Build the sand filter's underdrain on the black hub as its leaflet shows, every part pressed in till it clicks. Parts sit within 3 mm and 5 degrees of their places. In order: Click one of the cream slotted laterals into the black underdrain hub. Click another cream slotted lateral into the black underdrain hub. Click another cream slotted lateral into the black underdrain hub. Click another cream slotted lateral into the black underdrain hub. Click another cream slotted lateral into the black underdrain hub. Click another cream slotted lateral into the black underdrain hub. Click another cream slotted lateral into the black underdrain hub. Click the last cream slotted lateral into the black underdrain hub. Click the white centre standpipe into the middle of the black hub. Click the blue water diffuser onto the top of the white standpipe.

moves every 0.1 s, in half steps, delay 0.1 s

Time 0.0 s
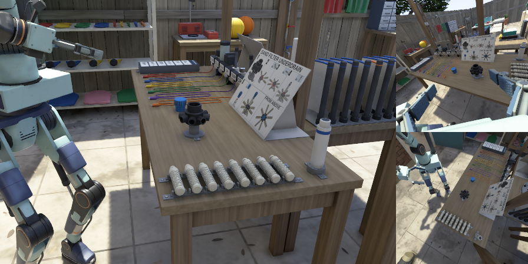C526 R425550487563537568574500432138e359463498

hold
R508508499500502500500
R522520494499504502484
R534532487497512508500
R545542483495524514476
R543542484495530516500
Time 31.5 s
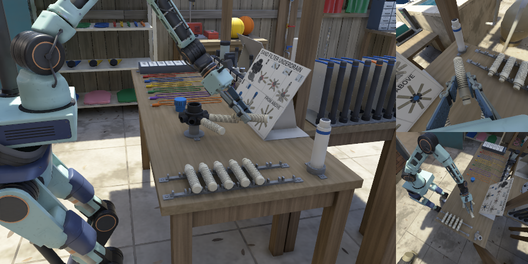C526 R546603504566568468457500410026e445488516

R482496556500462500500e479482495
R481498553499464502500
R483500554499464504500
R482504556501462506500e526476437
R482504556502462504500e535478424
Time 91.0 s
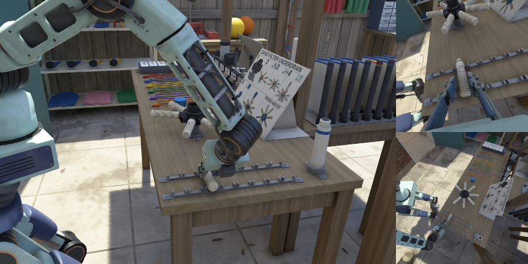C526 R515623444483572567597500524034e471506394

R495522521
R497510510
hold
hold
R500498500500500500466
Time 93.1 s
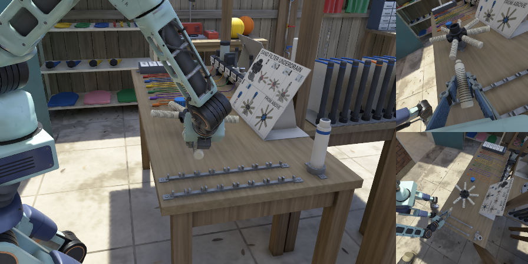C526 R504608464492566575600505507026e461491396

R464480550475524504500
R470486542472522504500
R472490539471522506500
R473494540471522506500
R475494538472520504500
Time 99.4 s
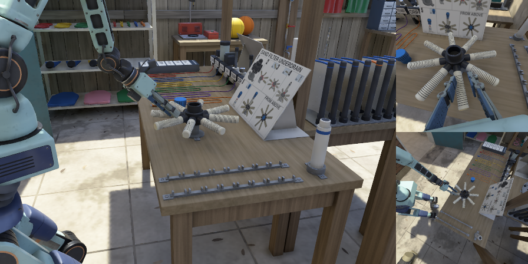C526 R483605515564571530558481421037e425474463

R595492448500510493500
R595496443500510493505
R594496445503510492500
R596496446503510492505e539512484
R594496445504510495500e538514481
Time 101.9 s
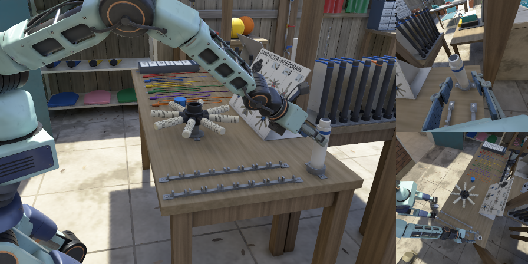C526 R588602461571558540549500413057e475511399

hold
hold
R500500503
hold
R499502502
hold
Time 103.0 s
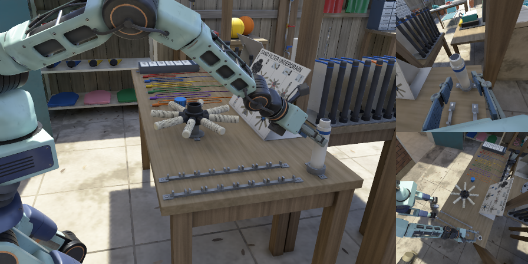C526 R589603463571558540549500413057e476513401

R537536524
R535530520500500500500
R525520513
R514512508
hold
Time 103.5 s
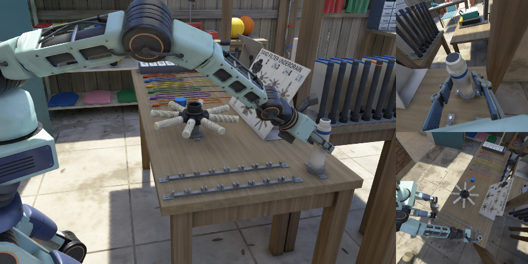C526 R598612469570559540550500413057e482525408

R502502501
R500498500500500500460
R500498500500500500460
R500498500500500500460
R500500500500500500460
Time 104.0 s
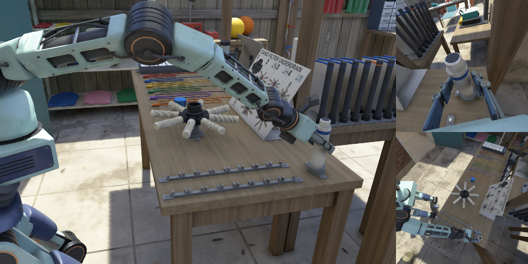C526 R599612469570559540550500413050e482526409

R500500500500500500461
hold
hold
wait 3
R501500498
hold
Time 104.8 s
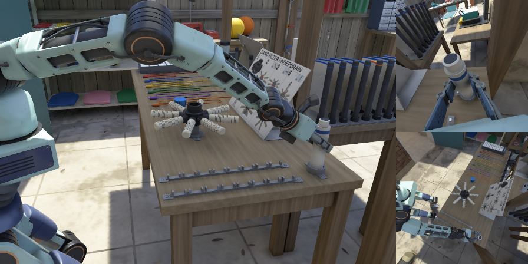C526 R599612469570559540550500413038e482526409

hold
hold
R500482500
R499460502
R493430507
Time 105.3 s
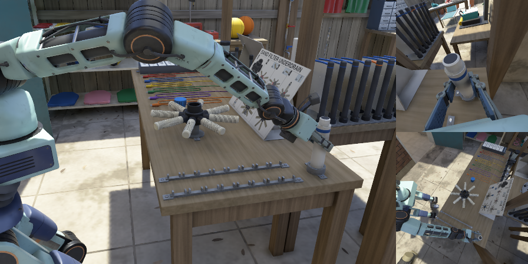C526 R599610469571558540549500413038e482525409

R478414516499500502500
R453420530498500503500
R432440547496500505500
R419462557497500508500
R415472559496500509500
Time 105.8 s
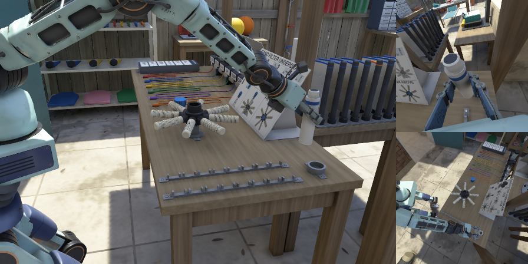C526 R587591477569561539549500413038e474504415

R411478559493500510500
R409480560494500508500
R411480562497500508500
R412482560498500506500
R411480562
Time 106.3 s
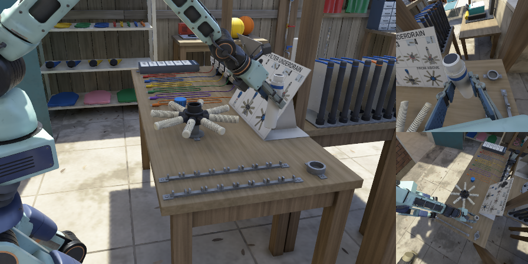C526 R563585492565567537549500413038e460486431

R410480563
R412480560e436464548
R411480562500500500500
R413480558501500496500
R412480560502500494500
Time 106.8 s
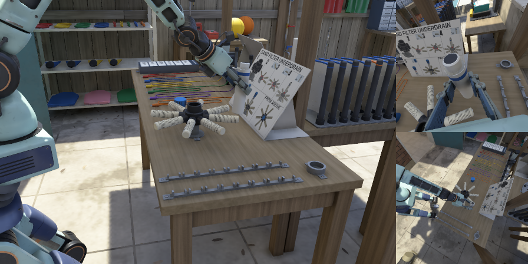C526 R538579509565566537549501413038e442475445

R412480560504500495500
R412478560505500494500
R412480560504500491500
R413484558503500492500
R420494556504500495500
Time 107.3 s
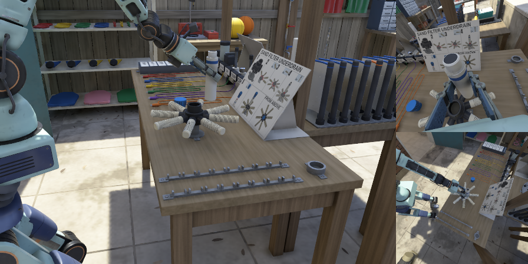C526 R514574525570560539549500413038e425469453

R432506547
R459518530
R483522513500498500500
R498516503
R500506500
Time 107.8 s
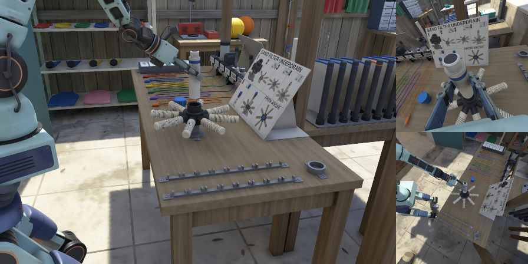C526 R502577533570559540549500413038e420470458

hold
hold
R503514500
R503530500502500501500
R502532501
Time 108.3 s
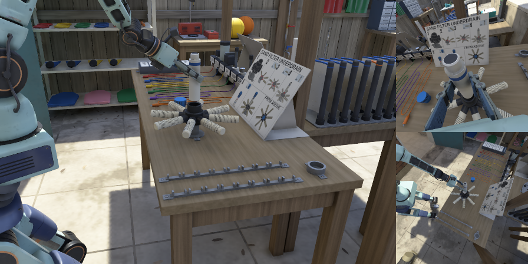C526 R502579533570559540550501413038e421470459

R500526500
R498526499
R498530499
R502534501
R500522500
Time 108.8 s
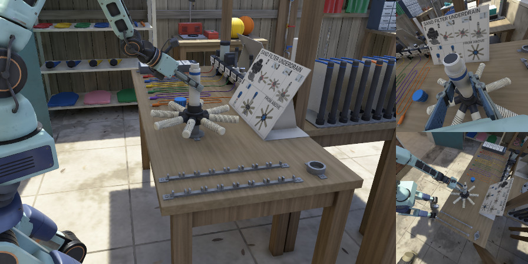C526 R502588533570559541550501413037e426474462

R501508498
hold
hold
R500516500
R500526500e507512515
R500534500e512516518
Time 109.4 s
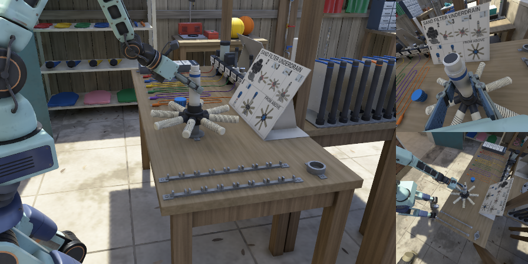C526 R502589533570558541550502413037e428476463

R500544500e516520519
R500546500
R500544500
R500530500498498506500
R500514500
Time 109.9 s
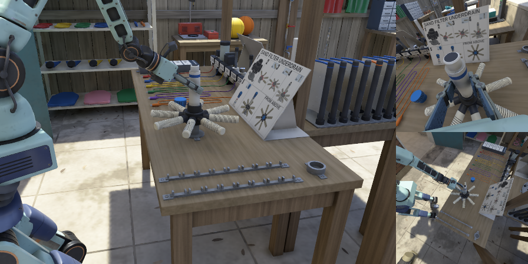C526 R502589533572556541549501413037e428476465

R500504500
R500496500
R500494500
hold
hold
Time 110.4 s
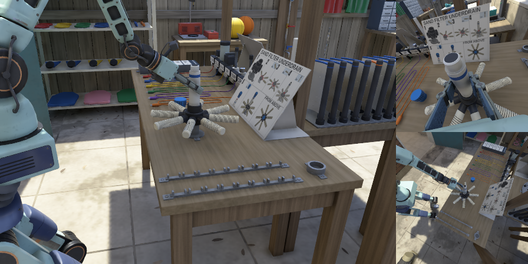C526 R502589533571558541550501413037e427475464

R500494500500500503519
hold
hold
hold
hold
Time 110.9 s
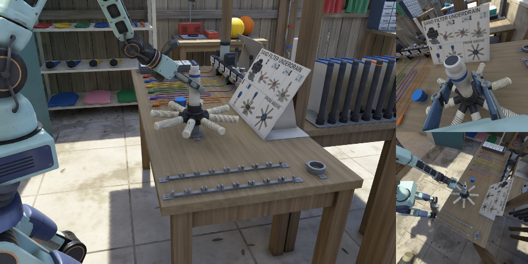C526 R502588533570558541550501413057e426475463

hold
R494496495
R481484489
R457470484
R432458481
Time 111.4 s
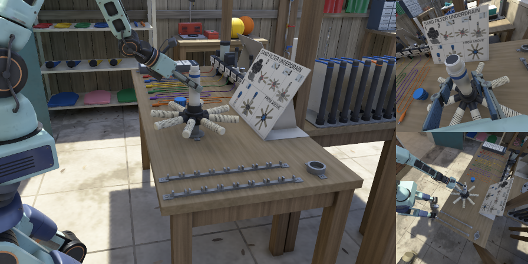C526 R499586531570559541550502413057e425473461

R425472505499494504505
R436508548498488513500
R453538579498482520509
R464552590498480523500
R473554592499480519505
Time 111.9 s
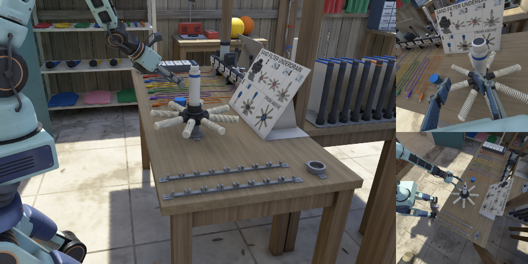C526 R482586541559566547558506419067e418470459

R474556594498482513500e521546560
R474556594499488504500e510552569
R474556594502492497500e502560576
R478554592503498490500e493568579
R479556594504502481500e481578585
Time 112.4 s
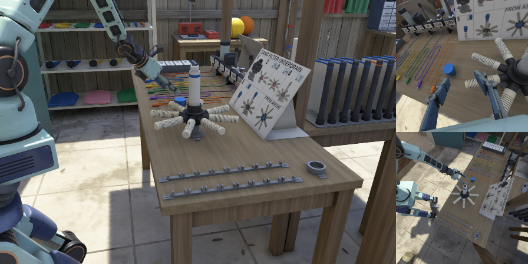C526 R475601566549570552566509426072e422483476

R484554590505506476500e475586583
R493552581505506479500
R504544562503506485500
R513530537501502491500
R513516517
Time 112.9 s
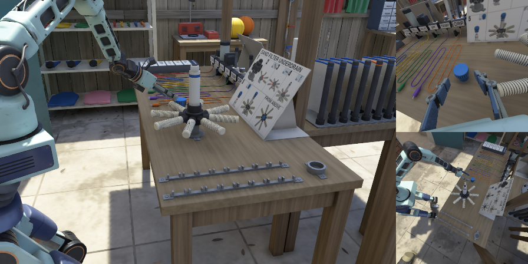C526 R473614587562559551563500423072e416504496

R509506504503500500500
hold
hold
hold
R506506505
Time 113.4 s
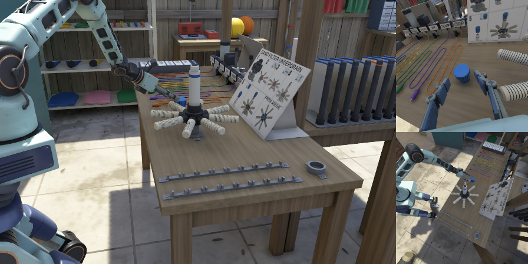C526 R474616588562558552564501423072e417508498

R516514512
R528526520
R534532527
R536536529
R533530526
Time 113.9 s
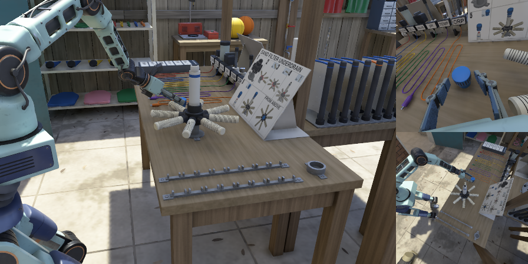C526 R481622594562559552563501423072e420515500

R523520519
R513512512
R505506506
hold
hold
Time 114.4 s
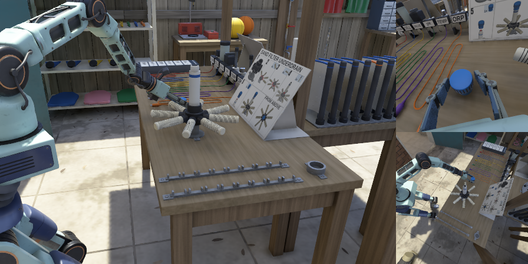C526 R485626597562558552563501423072e422523502

R500500500500500500460
R500500500500500500460
R500500500500500500460
R500500500500500500460
R500500500500500500490
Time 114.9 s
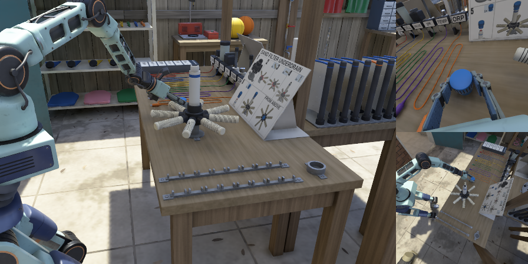C526 R485626597562558552564501423054e422523502

R500500500500500500490
R500500500500500500490
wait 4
R500482500
R501460498
R503430490e489444485
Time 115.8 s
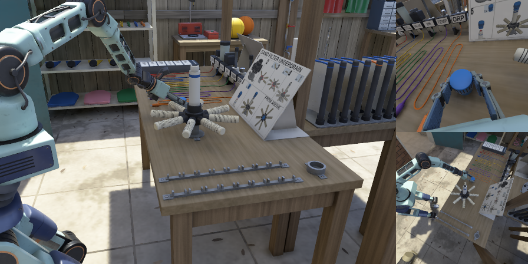C526 R485625597562558552564501423053e422522502

R504412481498502499500
R508400471497504498500
R510400463495508496500
R510400458494510495500
R512402457494512495500
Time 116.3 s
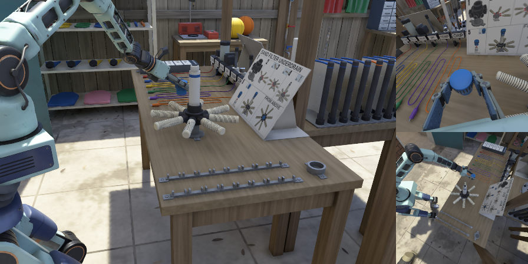C526 R487601591565558549562499421053e420504494

R512402457494512495500
R513402455495510496500
R513400455497506498500
R513402455497504498500
R512404457
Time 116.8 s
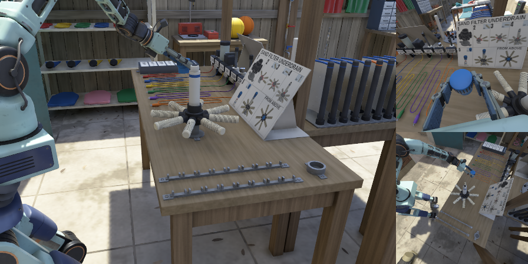C526 R490575579570558541555493417053e418486481

R513404455500500500500
R514410446502498501500
R518418434503496502500
R520440421504492505500
R525464407504490505500
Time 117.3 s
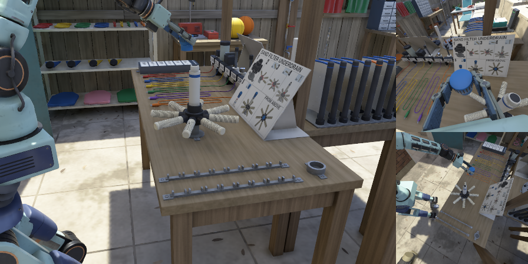C526 R494550565570557543556494417053e416471462

R527490401505490504500
R527506401505492504500
R522518412505494504500
R518526431502496504500
R510532455
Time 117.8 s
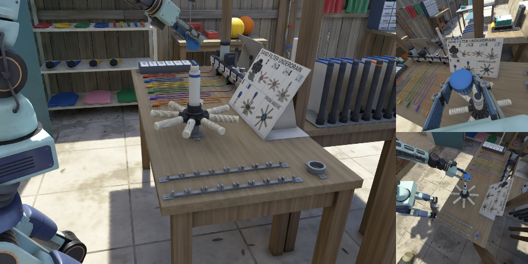C526 R500547540564557551563500422053e412462443

R505530476
R501524491
R502516497
R501508498
hold
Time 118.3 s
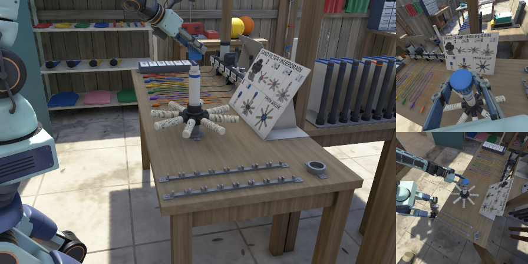C526 R502554533563558552563500423053e414462441

hold
hold
R500514500
R500526500
R500528500
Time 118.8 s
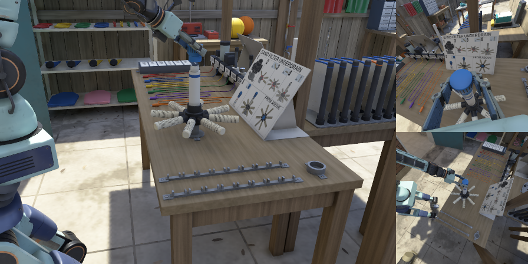C526 R502556533563558551563500423053e415462442

R501522498
R500524497
R500526500
R500522500
R500516500
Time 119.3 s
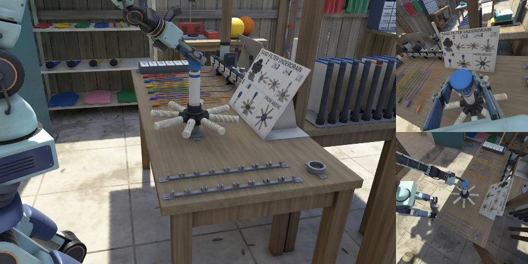C526 R502563533563558552563500423053e420464443

hold
R500508500
hold
hold
R500518500
R500528500500500500500
